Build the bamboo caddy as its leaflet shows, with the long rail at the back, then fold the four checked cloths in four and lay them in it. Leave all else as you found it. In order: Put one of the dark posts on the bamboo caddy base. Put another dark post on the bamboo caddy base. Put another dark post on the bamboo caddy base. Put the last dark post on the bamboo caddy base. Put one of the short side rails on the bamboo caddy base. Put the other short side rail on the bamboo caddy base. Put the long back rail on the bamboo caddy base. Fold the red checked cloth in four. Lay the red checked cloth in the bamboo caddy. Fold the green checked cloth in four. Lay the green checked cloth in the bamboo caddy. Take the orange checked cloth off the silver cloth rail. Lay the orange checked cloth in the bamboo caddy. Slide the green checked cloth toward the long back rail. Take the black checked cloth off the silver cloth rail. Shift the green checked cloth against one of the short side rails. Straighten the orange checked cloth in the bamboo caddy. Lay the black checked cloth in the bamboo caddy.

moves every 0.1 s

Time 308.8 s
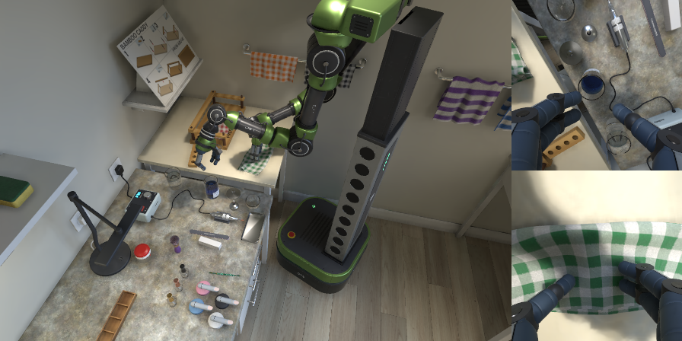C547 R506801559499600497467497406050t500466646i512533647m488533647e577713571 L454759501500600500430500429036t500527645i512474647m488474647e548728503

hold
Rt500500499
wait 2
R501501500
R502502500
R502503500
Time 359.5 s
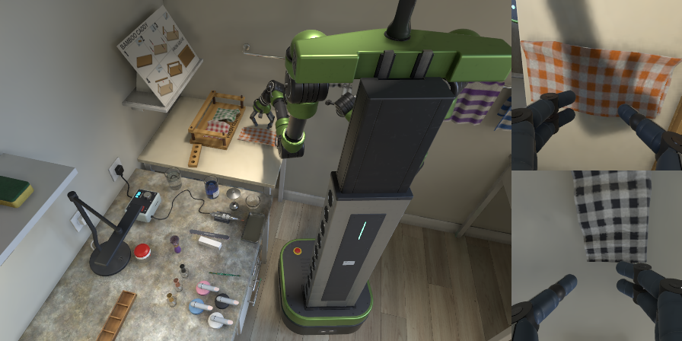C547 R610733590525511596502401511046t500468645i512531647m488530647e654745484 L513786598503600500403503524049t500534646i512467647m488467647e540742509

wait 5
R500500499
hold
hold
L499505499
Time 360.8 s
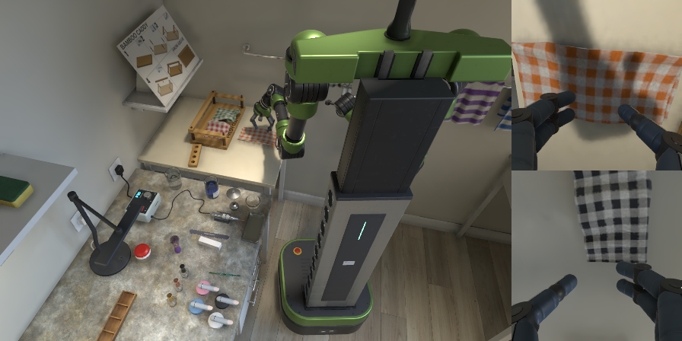C547 R610734590525511596502401511046t500468645i512531647m488530647e654745484 L513791598503600500403503525049t500534646i512467647m488467647e540742508

L499529496
L499525496
L500519497
L500511498
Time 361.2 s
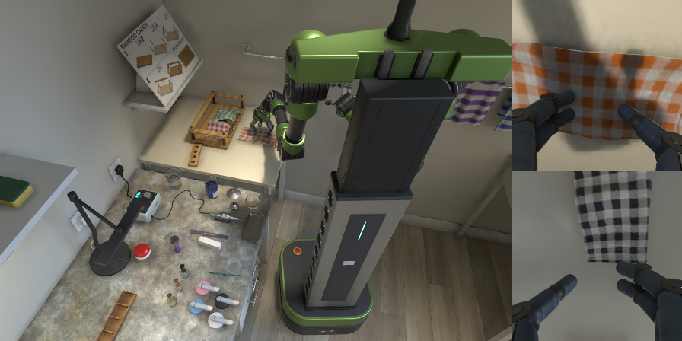C547 R610733590525511596502401511046t500468645i512531647m488530647e654745484 L513799597503600500403503525049t500534646i512467647m488467647e540742507

hold
hold
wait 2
L500500499
L501502499
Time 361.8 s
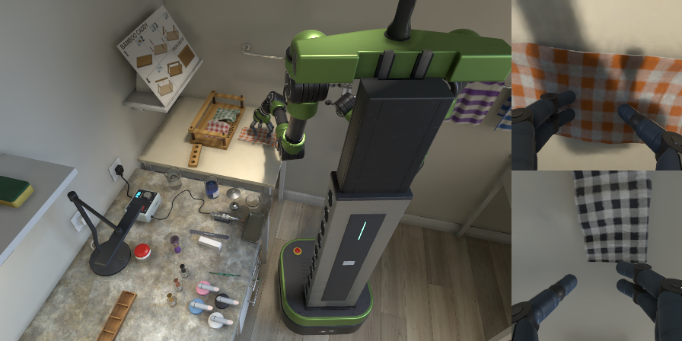C547 R610733590525511596502401511046t500468645i512531647m488530647e654745484 L513800597503600500403503525049t500534646i512467647m488467647e540742507

L501504499
L501505499
L500505499
L500505499
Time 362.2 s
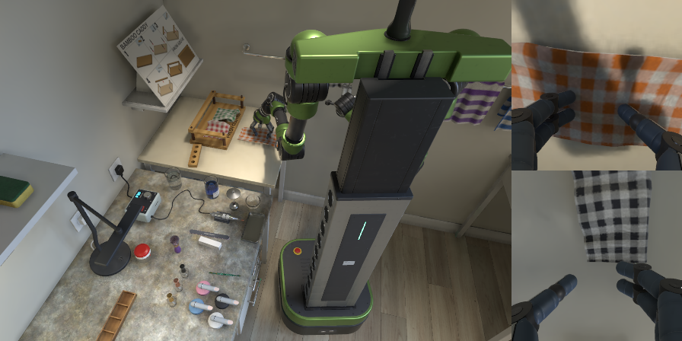C547 R610733590525511596502401511046t500468645i512531647m488530647e654745484 L513801597502600500403502525049t500533646i512467647m488467647e540742507

L501505499499501500500
Lt500501500
L501504499
L500503499
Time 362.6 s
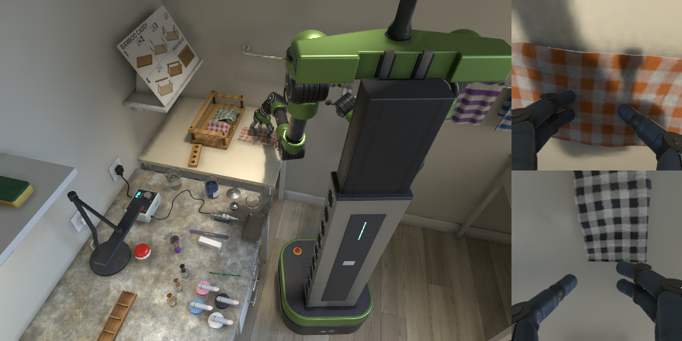C547 R610733590525511596502401510046t500468645i512531647m488530647e654745484 L513802597501600499403502526049t500533645i512467647m488467647e540742508

Lt500501501
hold
Lt500502501
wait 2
Lt500492501i500508500m500508500
Lt500498500i500502500m500502500
L501503499500500499500t500491498i500506499m500506499
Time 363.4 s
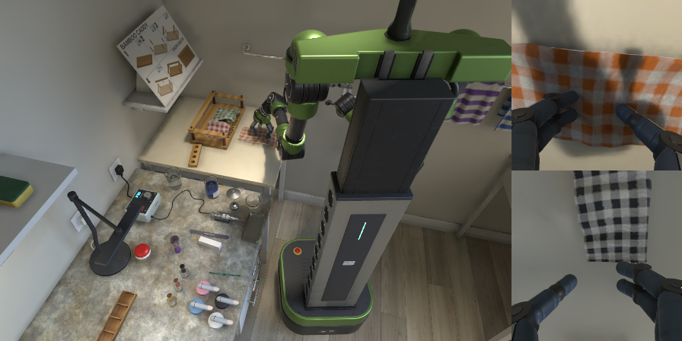C547 R610733590525511596502401510046t500468645i512531647m488530647e654745485 L513801597501600499403501526042t500530646i512471647m488471647e540742508

Lt500485496i500511497m500511497
L501503498t500484496i500512497m500512497
Lt500488497i500511498m500510498
Lt500492498i500508499m500508499
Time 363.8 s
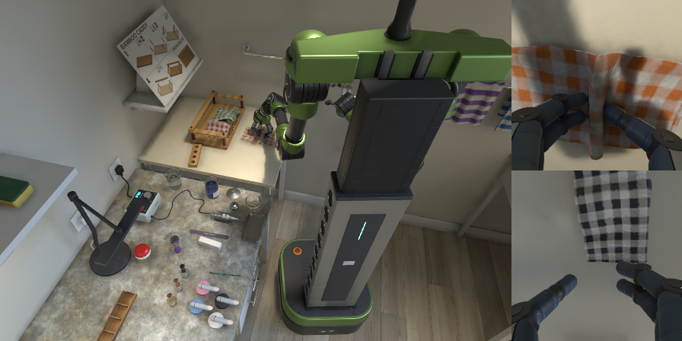C547 R610734590525511596502401511046t500468645i512531647m488530647e654745485 L513802597502600499403502526016t500515641i512482644m488482644e540742507

Lt500494499i500507499m500507499
Lt500495499i500506499m500506499
Lt500495499i500505499m500506499
Lt500495499i500504500
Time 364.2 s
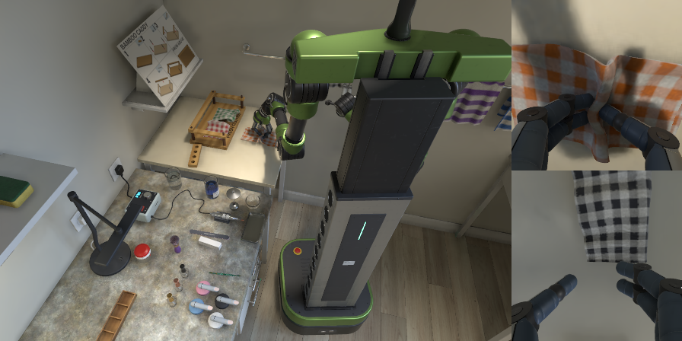C547 R610733590525511596502401511046t500468645i512531647m488530647e654745484 L513802597502600499403502526006t500511641i512488643m488486644e540742507

Lt500495499i500504500m500506499
Lt500494499m500507499
Li500505499
Lt500493498m500508498
L501497499t500492497i500506498
L501491499500500501500
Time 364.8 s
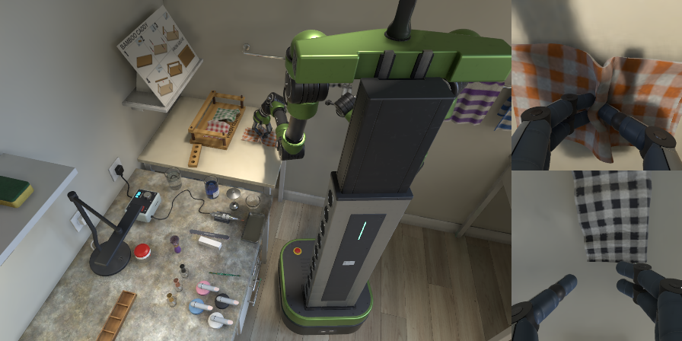C547 R610734590525511596502401511046t500468645i512531647m488530647e654745484 L513802597502600499403502526003t500509642i512490644m488487645e540742507

L501481499500500502500m500508497
L501471499501500503500t500494498i500505499m500508498
L501463499
L501459499501500503500
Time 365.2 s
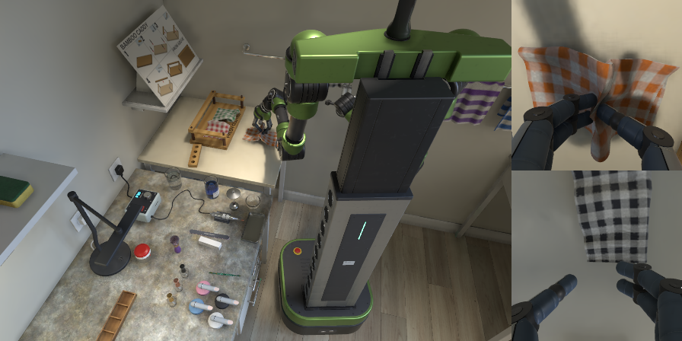C547 R610733590525511596502401511046t500468645i512531647m488530647e654745484 L513795597500600500403500526000t500508642i512492644m488490644e540742507

L501457499501499503500t500493497i500505498m500507497
L501457499501499504500i500506498
L499458499501500504500
L497458499501500505500m500507498
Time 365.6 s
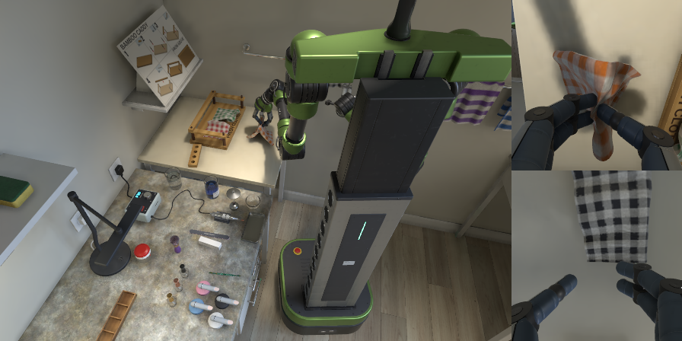C547 R610733590525511596502401511046t500468645i512531647m488530647e654745484 L513782597496600501403496525000t500508642i512492644m488491644e541742507

L494459499501500506500t500492497
L492459499502500507500
L487462499501500507500
L481465499502500506500
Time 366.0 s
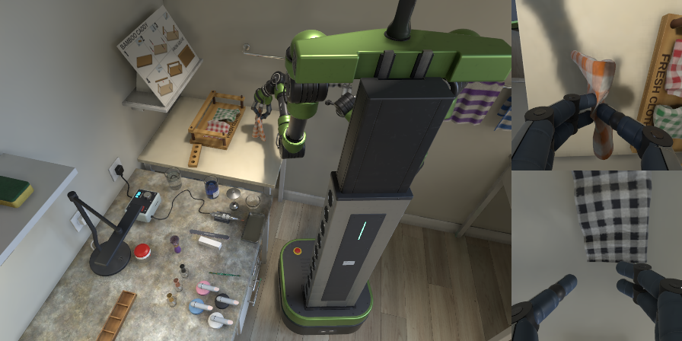C547 R610733590525511596502401511046t500468645i512531647m488530647e654745484 L510770597490599503404489525000t500508642i512492644m488491645e541742509

L474472500501500505500m500508497
L468478501501500504500
L463485501
L461488501501500503500
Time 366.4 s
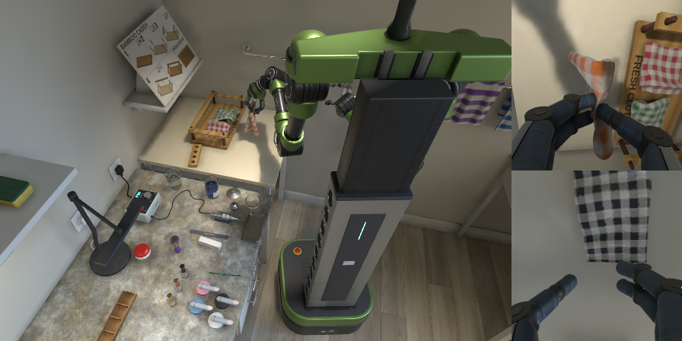C547 R610733590525511596502401511046t500468645i512531647m488530647e654745484 L500762598485599504404485525000t500508642i512492644m488491645e539741511

L460490501
L460490501501500503500
L460490501
L460491501501500503500
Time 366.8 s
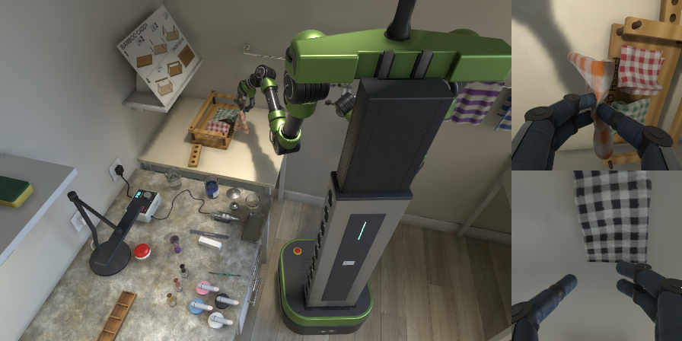C547 R610733590525511596502401511046t500468645i512531647m488530647e654745484 L487759598483598504405482525000t500508642i512492644m488491645e535740514

L460491501
L460491501501500503500
L460493502
L460494503501500503500
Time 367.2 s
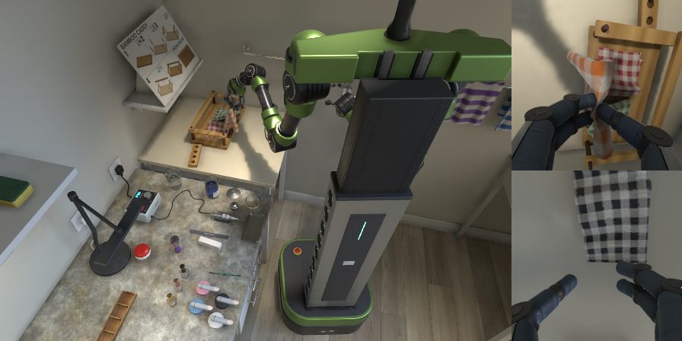C547 R610733590525511596502401511046t500468645i512531647m488530647e654745484 L474757599481598505405480525000t500508642i512492644m488491645e531738517

L460496504501500503500
L461499504
L460500505501500503500
L460502505501500503500
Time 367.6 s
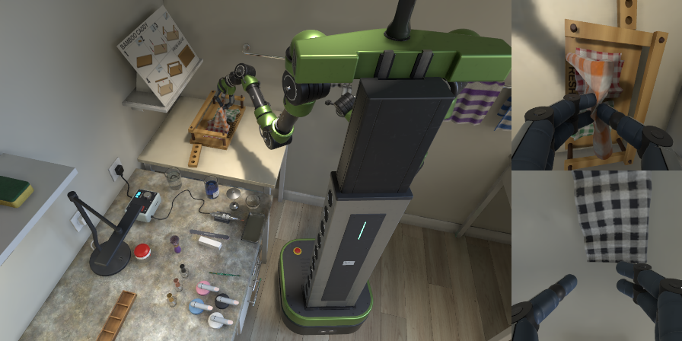C547 R610733590525511596502401511046t500468645i512531647m488530647e654745484 L462757601478597506406478525000t500508642i512492644m488491645e526736520

L462502506501500503500
L465502505
L470501504501500502500
L476500503501500502500
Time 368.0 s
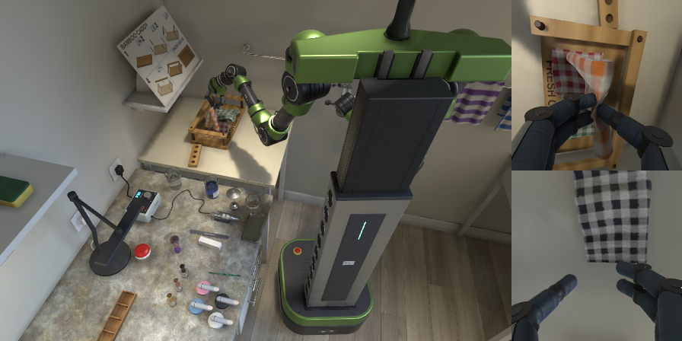C547 R610733590525511596502401511046t500468645i512531647m488530647e654745484 L452758603476597506406476525000t500508642i512492644m488491645e522734523

L483500502
hold
L497499500500500501500
L500499499
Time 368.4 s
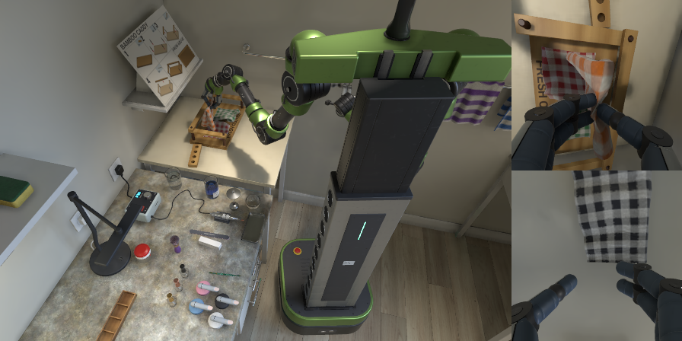C547 R610733590525511596502401511046t500468645i512531647m488530647e654745484 L447758603475597506406474524000t500508642i512492644m488491645e520733524

hold
hold
hold
hold
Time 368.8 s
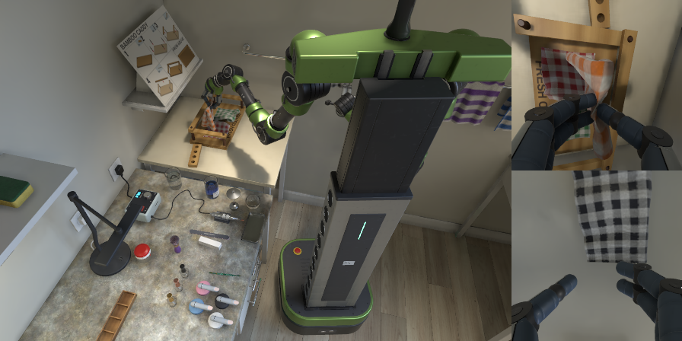C547 R610733590525511596502401511046t500468645i512531647m488530647e654745484 L447758603475597506407474524000t500508642i512492644m488491645e520733524

hold
hold
hold
hold
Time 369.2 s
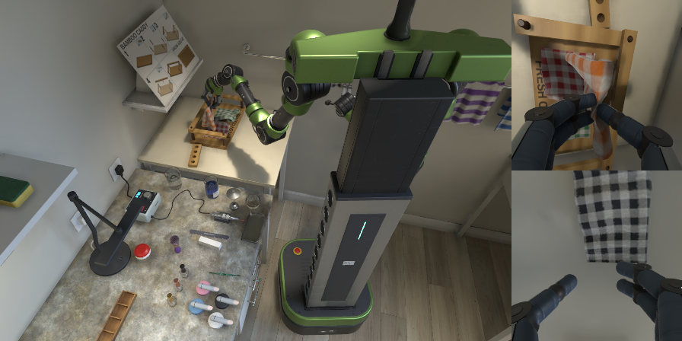C547 R610733590525511596502401511046t500468645i512531647m488530647e654745484 L447758603475597506407474524000t500508642i512492644m488491645e520733524

hold
hold
hold
L498499500501500503500
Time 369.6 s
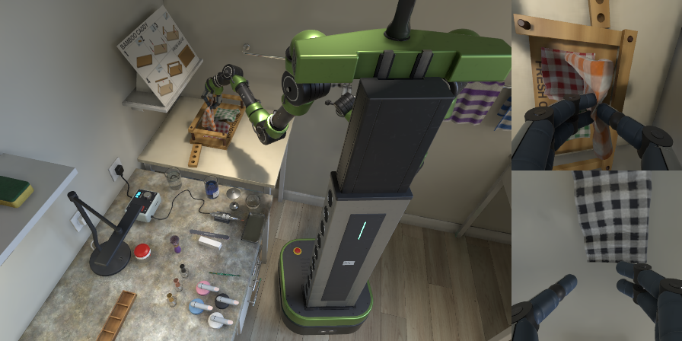C547 R610733590525511596502401511046t500468645i512531647m488530647e654745484 L447758603475597506407474524000t500508642i512492644m488491645e520733524

L496500501502500506500
L492501502503500510500
L489502502503500513500
L487503503504500515500
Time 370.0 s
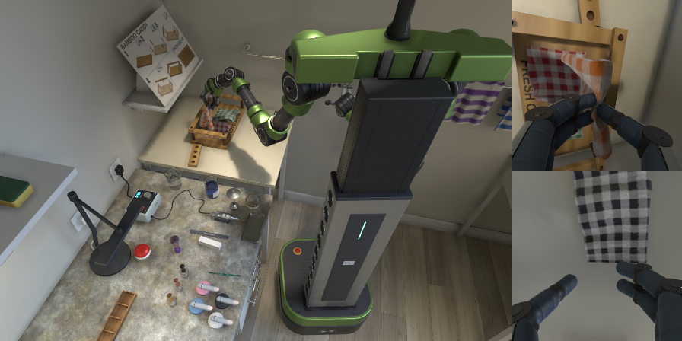C547 R610733590525511596502401511046t500468645i512531647m488530647e654745484 L444759604465593509410464524000t500508642i512492644m488491645e521734522

L485503503504500516500
L485503503505500516500
L485504503505500516500
L487507503504500515500
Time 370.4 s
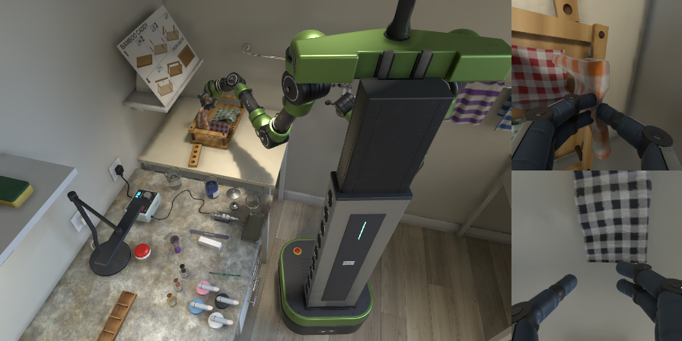C547 R610733590525511596502401511046t500468645i512531647m488530647e654745484 L439760606450586513417448521000t500508642i512492644m488491645e523735520

L489511503504500513500
L492514501503500511500
L495514501502501509500
L497512500502501507500
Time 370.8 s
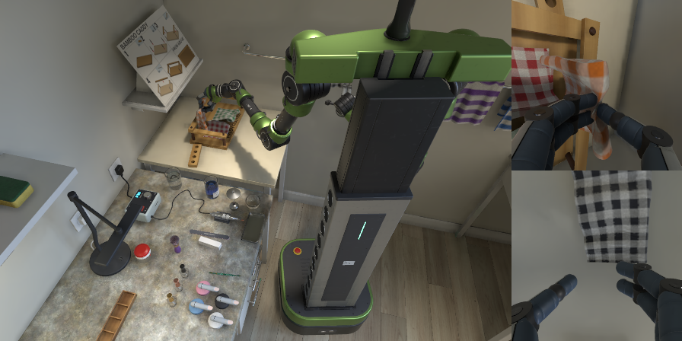C547 R610733590525511596502401511046t500468645i512531647m488530647e654745484 L436763606441580515423439520000t500508642i512492645m488491645e524736519

L498509500501501505500
L499505500501500503500
hold
hold
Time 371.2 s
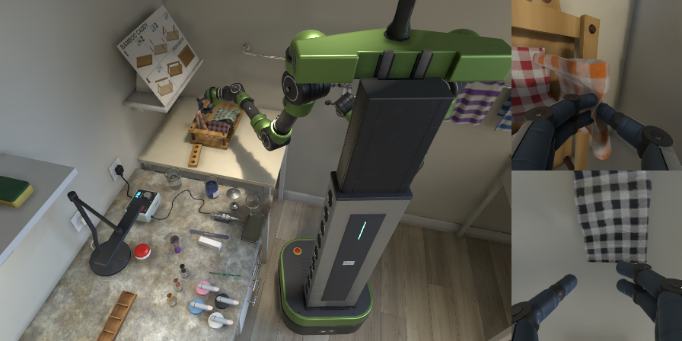C547 R610733590525511596502401511046t500468645i512531647m488530647e654745484 L435766607438577516426436520000t500508642i512492645m488491645e524737518

hold
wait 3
L501502498500500501500
L501505498
L502509498500500502500
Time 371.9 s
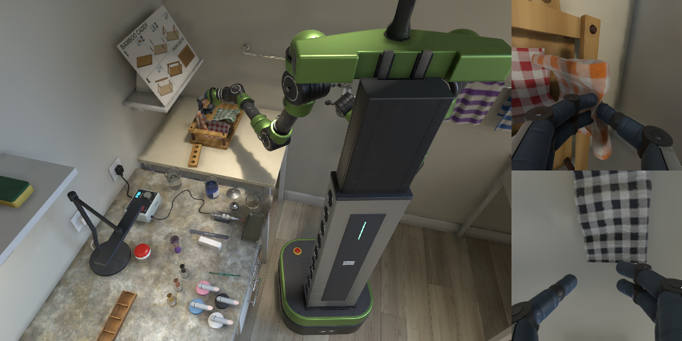C547 R610733590525511596502401511046t500468645i512531647m488530647e654745484 L435767607438576516426436519000t500508642i512492645m488491645e524737518

L504511498
L508510497
L512507496501500501500
L515504495
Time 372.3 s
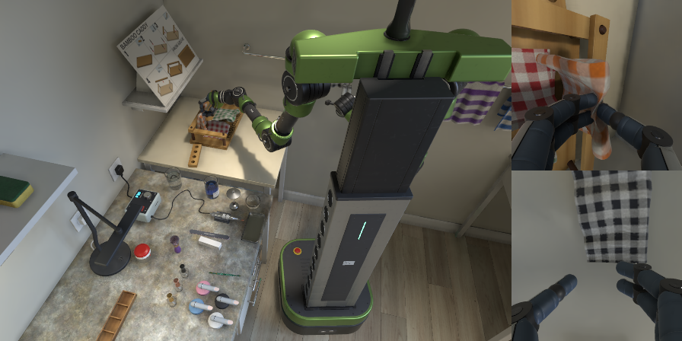C547 R610734590525511596502401511046t500468645i512531647m488530647e654745484 L437770606436575517427434519000t500508642i512492645m488491645e525737517

L517501495
L517500495
L517500495
L517501494
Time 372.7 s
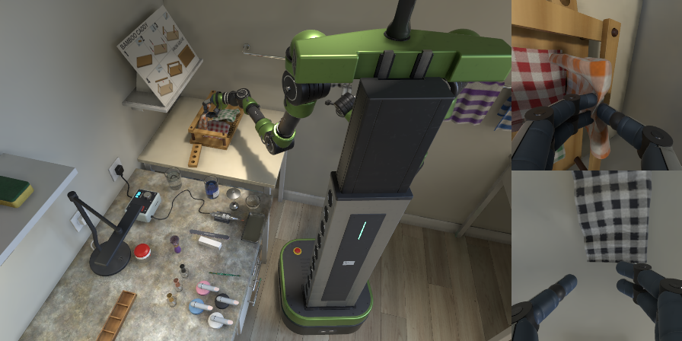C547 R610733590525511596502401511046t500468645i512531647m488530647e654745484 L442771605436575517427434519000t500508642i512492644m488491645e528739514

L517501495
L517502494
L517502495
L516502495
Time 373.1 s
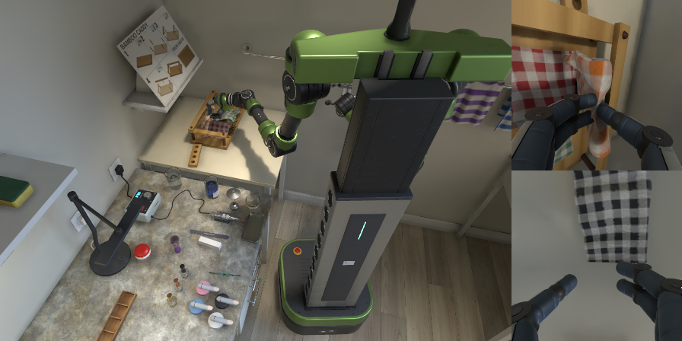C547 R610733590525511596502401511046t500468645i512531647m488530647e654745484 L446772603436575517427434519000t500508642i512492645m488491645e530740512

L515502496
L512502496
L510501497
hold
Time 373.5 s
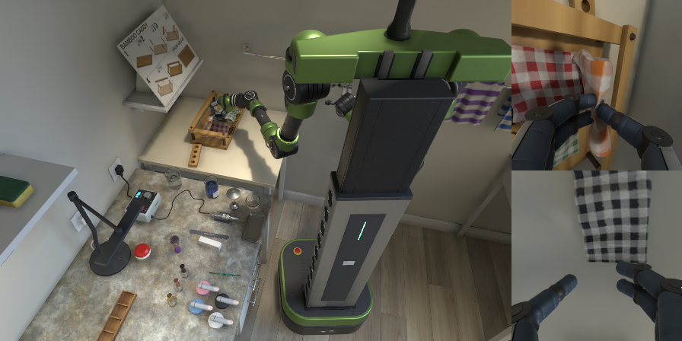C547 R610733590525511596502401511046t500468645i512531647m488530647e654745484 L450773603436575517427434519000t500508642i512492645m488491645e532741510

hold
hold
hold
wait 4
L504500498
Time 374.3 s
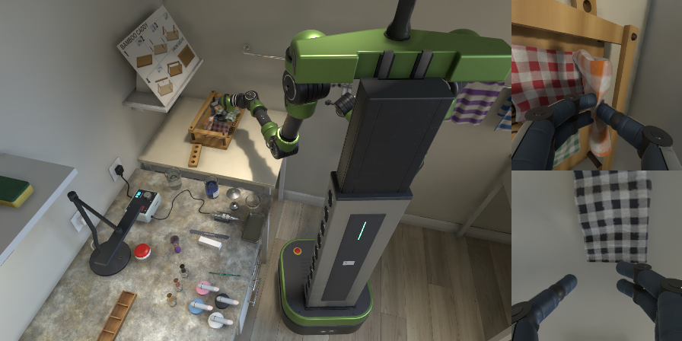C547 R610733590525511596502401511046t500468645i512531647m488530647e654745484 L451773602436575517427434519000t500508642i512492645m488491645e532741510

L507502497
L512505496500500501500
L515508495
L517509495
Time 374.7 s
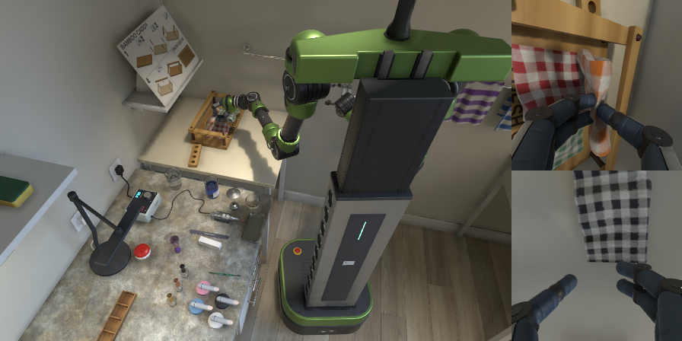C547 R610733590525511596502401511046t500468645i512531647m488530647e654745484 L453774602436575517427434519000t500508642i512492645m488491645e534741508

L517510495500500501500
L517511495500500501500
L516513495
L516513495500500502500i500507498
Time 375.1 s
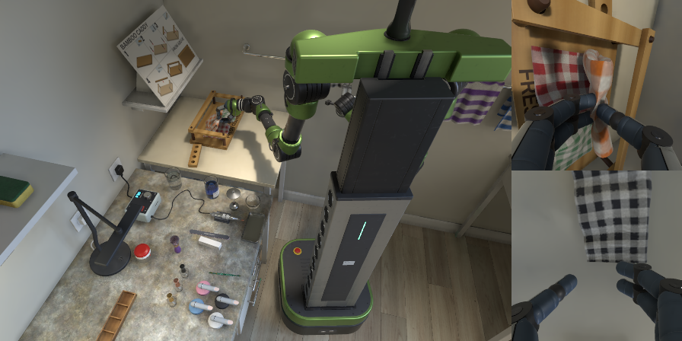C547 R610733590525511596502401511046t500468645i512531647m488530647e654745484 L459778600435574517428433519000t500508642i512492645m488491645e535742506

L515513495
L514514495501500502500t500491496
L514514496501500502500
L513516496501500503500
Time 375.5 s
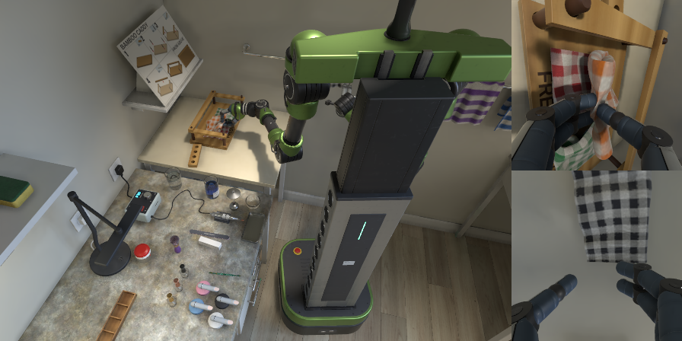C547 R610733590525511596502401511046t500468645i512531647m488530647e654745484 L463782599434573517430432519000t500508643i512492645m488491645e537743504

L513516496
L511515496501500503500
L510514497
L507511497501500502500
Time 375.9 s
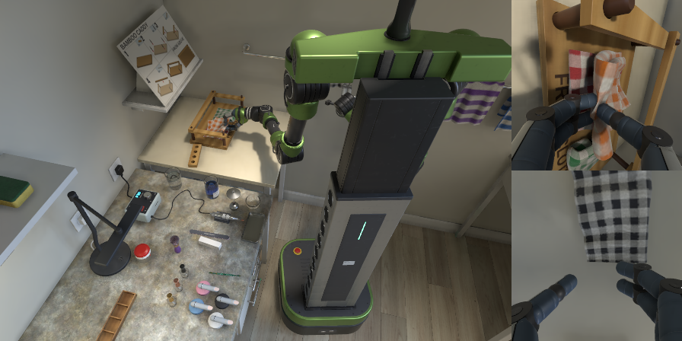C547 R610733590525511596502401511046t500468645i512531647m488530647e654745484 L466787598432571518431430518000t500508643i512492645m488491645e538743503

L505509498500500502500i500507497
L503506498
hold
hold
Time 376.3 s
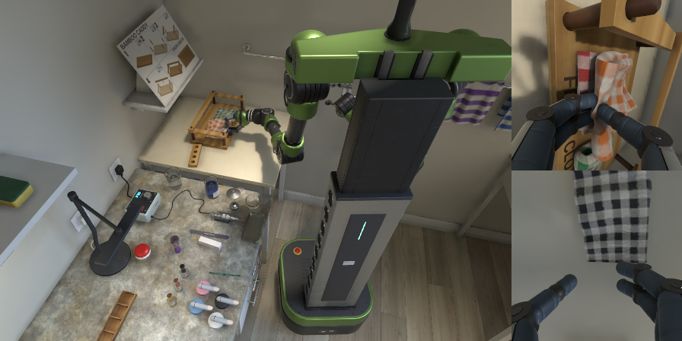C547 R610733590525511596502401511046t500468645i512531647m488530647e654745484 L467790598430570518433428518000t500508643i512492645m488491645e538743503

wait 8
L502498499501500500500
L503497499t500493498i500504498m500506498
L505497499t500503501i500496500m500498500
L506496499t500508502i500493501m500494501
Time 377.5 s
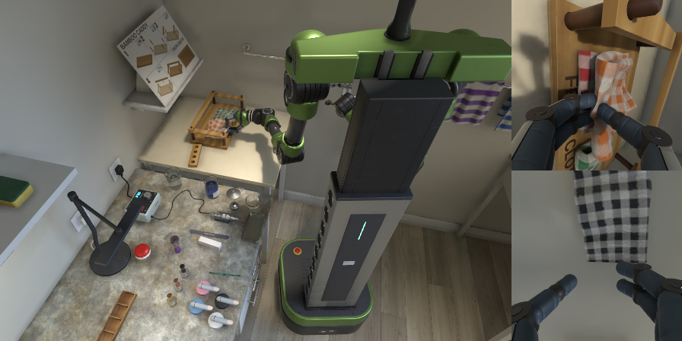C547 R610733590525511596502401511046t500468645i512531647m488530647e654745484 L468790598430570518433428518000t500508643i512491645m488490645e538743503

L507495498t500517502i500485501m500486501
L509493497t500509502i500493501m500493501
L512491495t500511501i500489501m500489501
L516488495t500504500i500495500m500495500
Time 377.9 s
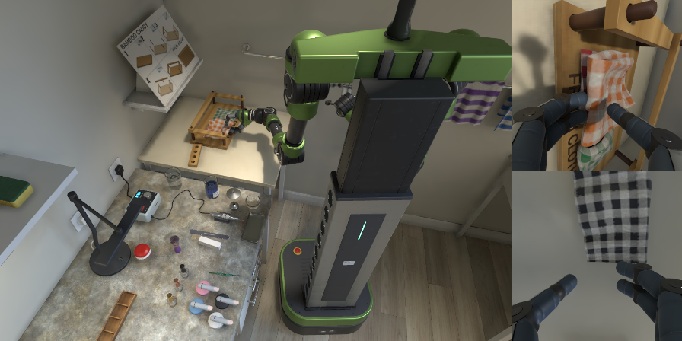C547 R610734590525511596502401511046t500468645i512531647m488530647e654745484 L470788598430570518433428518023t500521645i512481646m488481646e539743502

L520484493t500507500i500492500m500492500
L524481494t500503500i500496500m500496500
L523483499t500504500i500496500m500496500
L522487506t500504500i500496500m500497500
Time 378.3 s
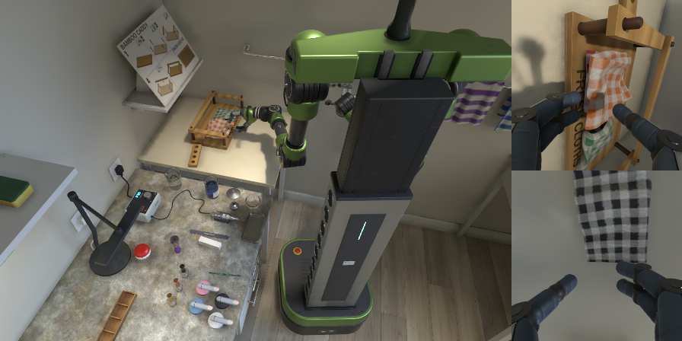C547 R610733590525511596502401511046t500468645i512531647m488530647e654745484 L476784596430570518433428518037t500527645i512474646m488474647e541744498

L521490515t500503500i500497500m500497500
L523491523t500502500i500498500
L523493529
L521496534m500499500
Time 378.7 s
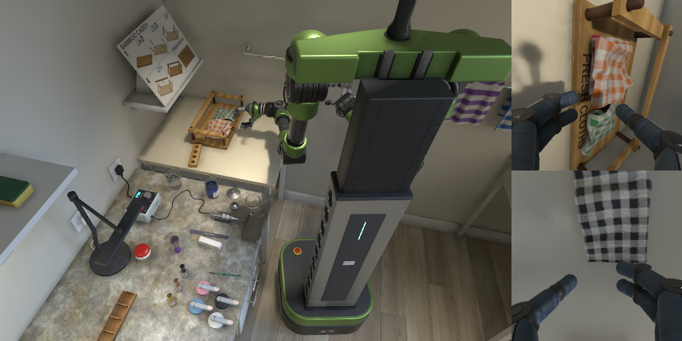C547 R610733590525511596502401511046t500468645i512531647m488530647e654745485 L483781601430569518433428518043t500531645i512470646m488471647e541743503

L517500537
L513503538t500501500i500499500m500499500
L511505539
L510505538
